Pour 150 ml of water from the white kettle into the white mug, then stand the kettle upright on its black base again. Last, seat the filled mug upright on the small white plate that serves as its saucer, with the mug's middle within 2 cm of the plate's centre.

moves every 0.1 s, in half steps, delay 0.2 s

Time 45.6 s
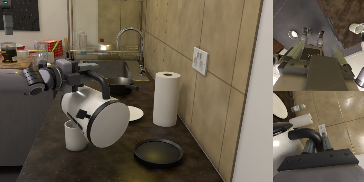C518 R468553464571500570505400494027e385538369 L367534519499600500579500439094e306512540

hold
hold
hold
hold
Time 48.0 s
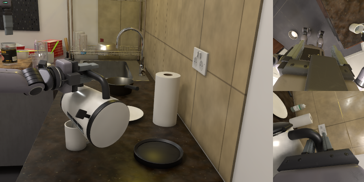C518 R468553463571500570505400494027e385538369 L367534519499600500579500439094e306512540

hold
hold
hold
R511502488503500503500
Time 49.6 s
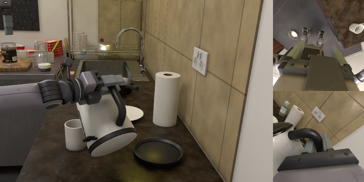C518 R491557443581500558536422449027e388552367 L367534519500600500579500439094e306512540

R544510474528516518500
R545514478529516517500
R546516480529516515500e527522512
R545516484531516515500e528520513
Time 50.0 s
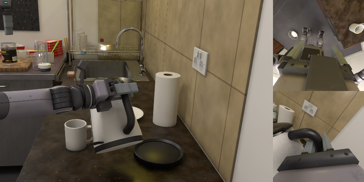C518 R501560437588499548538439430027e393554369 L367534519500600500579500439094e306512540

R546516486531516515500
R548520492533516514500
R549522495534516513500
R551528501534516511500
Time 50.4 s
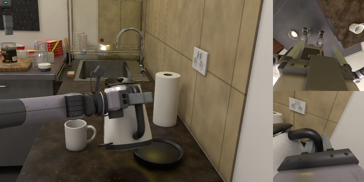C518 R512565433593499537533459415027e400559372 L367534519500600500579500439094e306512540

R553532507533516510500
R557540512533516510500
R558546513532516508500
R549544512527516505500
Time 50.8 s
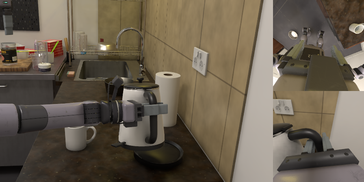C518 R527575434597499523522484404028e413564383 L367534519500600500579500439094e306512540

R540536511520512503500
R526522508516508503500
R513512506
R503500503
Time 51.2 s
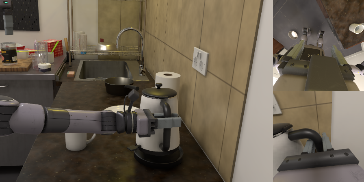C518 R536584436599499514514494401028e421565392 L367534519499600500579500439094e306512540

R498494501509500501500
R498492501
hold
R498494501
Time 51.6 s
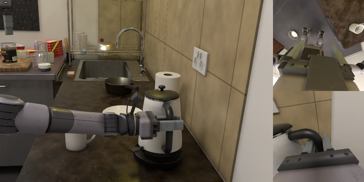C518 R537585437599499512512496401028e423566395 L367534519499600500579500439094e306512540

R494496500
R491500499509500501500
R491506499
R493508498
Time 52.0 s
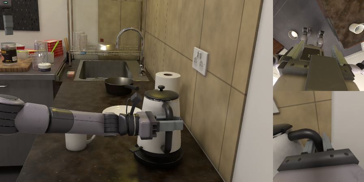C518 R536586437599499512512496401028e422566394 L367534519499600500579500439094e306512540

R496508499
R497506499
R499504498508500504500
R499502498
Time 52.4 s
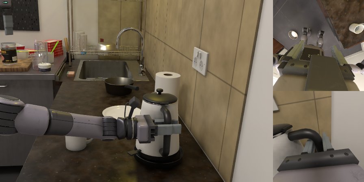C518 R536589436599499512512496401028e422566394 L367534519499600500579500439094e306512540

R497500499507500502500
R497502499504500501500
R499502498503500501500
R500500500501500502500
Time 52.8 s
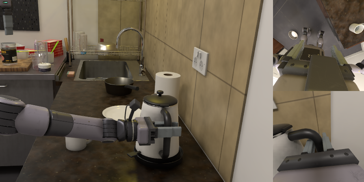C518 R536590436599500512512497401028e423566395 L367534519499600500579500439094e306512540

R498498501
hold
hold
R498494501504500501500
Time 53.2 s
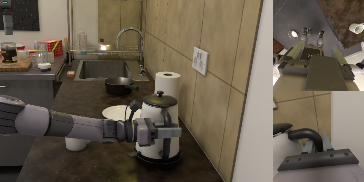C518 R536591436599500512512497401027e423566395 L367534519499600500579500439094e306512540

hold
hold
hold
hold
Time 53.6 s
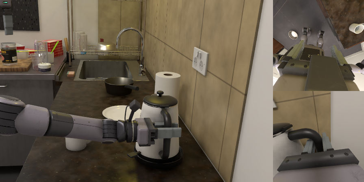C518 R536591436599500512512496401027e423566395 L367534519499600500579500439094e306512540

hold
hold
hold
R498494501504500501531
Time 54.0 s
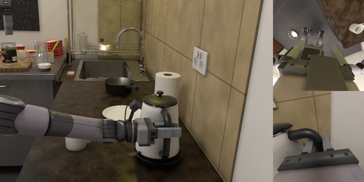C518 R536591436599500512512496401027e423566395 L367534519499600500579500439094e306512540

R498498501500500500500
hold
hold
hold
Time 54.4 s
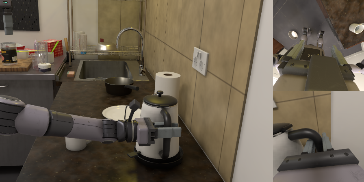C518 R536590436599500512512496401032e423566395 L367534519500600500579500439094e306512540

hold
hold
R500506500
R500510500498500501500
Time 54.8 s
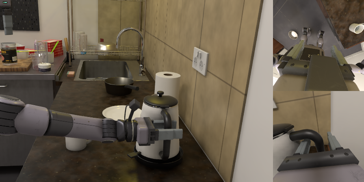C518 R536590436599500512512496401058e423566395 L366534519500600500579500439094e306512540

R494510500
R484504497
R466500495
R446498492500500500536
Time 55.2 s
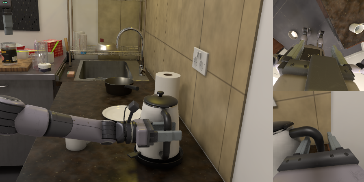C518 R534592436599500512512496401058e423566395 L366534519500600500579500439094e306512540

R431498491
R418496491
R409496496501500502500
R403498502502504506500
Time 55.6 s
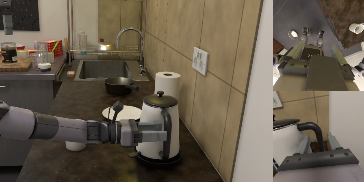C518 R522592434599500512512495401058e417564386 L366534519500600500579500439094e306512540

R403502520502508512500
R408506539505512520500e488502491
R408510552505516526500
R409512555506518528500
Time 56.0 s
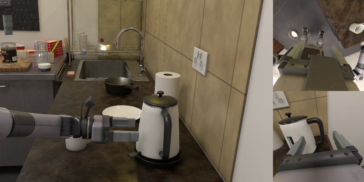C518 R500592436599507508508497400094e407561378 L366534519500600500579500439094e306512540

R411514559506518528500
R411514561504518528500
R411514561504518530500
R411514561506518530500
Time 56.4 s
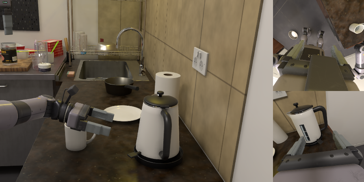C518 R480594449596527496496502400094e411563381 L366534519500600500579500439094e306512540

R412514563506518528500
R411514566506520528500
R428512553504516524500e545490592 Le502500499
R455508535502510516500e526464563 Le502500499
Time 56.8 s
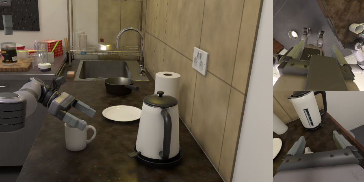C518 R460598462587548486482503402094e424565396 L366534519500600500579500439094e306512540

R473502520501506510500e514458540
R478502516503506508500e510464528
R476504517503506508500e509470531
R476502517501504508500e506474534
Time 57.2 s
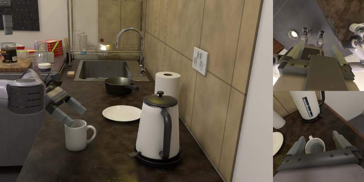C518 R450599469579558481475502403094e431558413 L366534519500600500579500439094e306512540

R476502517501504508500e505478532
R473504520501506510500e505482538
R458506530503508514500e506474553
R449508535503510516500e503466563
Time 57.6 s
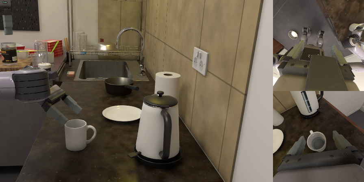C518 R445600473575563479471502404094e432554418 L366534519500600500579500439094e306512540

R461506527502508512500e500476549
R477502514501504508500e499484526
R489502506
hold
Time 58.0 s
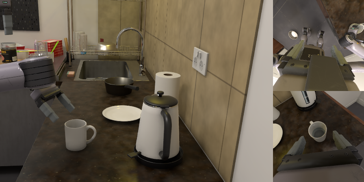C518 R435601479567570475465500406094e432548431 L366534519500600500579500439094e306512540

hold
hold
hold
hold
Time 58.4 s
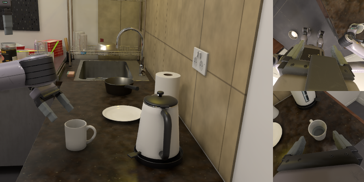C518 R435601479566571475465500406094e432547431 L366534519500600500579500439094e306512540

R504500501
hold
hold
hold
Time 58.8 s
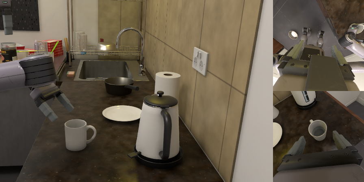C518 R435601479566571475465500406094e432547431 L366534519500600500579500439094e306512540

R504508499
R510516499e499498498
R520526495e499500492
R525534493
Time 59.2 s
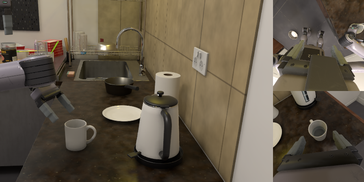C518 R436602479566571475465500406094e432548431 L366534519500600500579500439094e306512540

R531538487
R535538485
R535540485
R536538487
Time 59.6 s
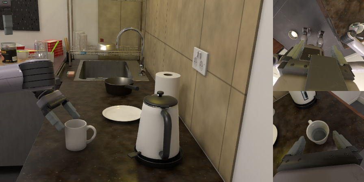C518 R443611477566571475465500406094e433551427 L366534519500600500579500439094e306512540

R532534489
R524526489
R514518493
R509510497
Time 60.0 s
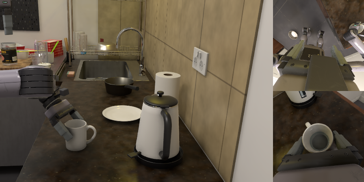C518 R450618474566571475465500406094e433554424 L366534519500600500579500439094e306512540

R506504498
R502502499
hold
R500500500500500500460
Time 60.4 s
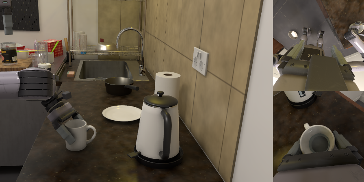C518 R452620474566571475465500406094e433555423 L366534519500600500579500439094e306512540

R500498500500500500460
R500498500500500500460
R500500500500500500460
R500500500500500500490
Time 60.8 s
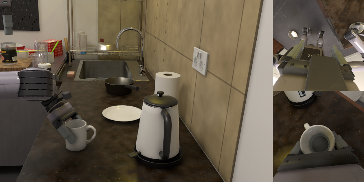C518 R452620474566571475465500406082e433555423 L366534519500600500579500439094e306512540

R500500500500500500490
R500500500500500500490
hold
hold
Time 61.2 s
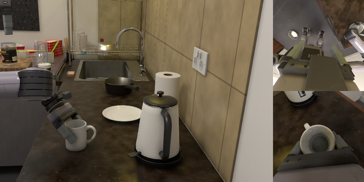C518 R452620474566571475465500406082e433555423 L366534519500600500579500439094e306512540

hold
hold
hold
R500494500
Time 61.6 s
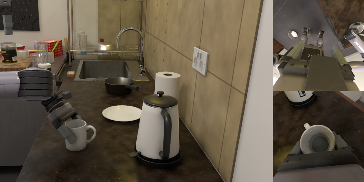C518 R452620474566571475465500406082e433555423 L366534519500600500579500439094e306512540

R500484500
R501466504
R505456513502498499500
R521462541500488500500
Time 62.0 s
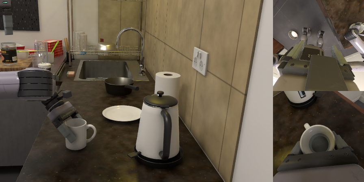C518 R452618474566571475465499406082e433555422 L367534519500600500579500439094e306512540

R538474571500480500500e503476537
R545486590499474498500
R546492594499472498500
R546496594500472500500
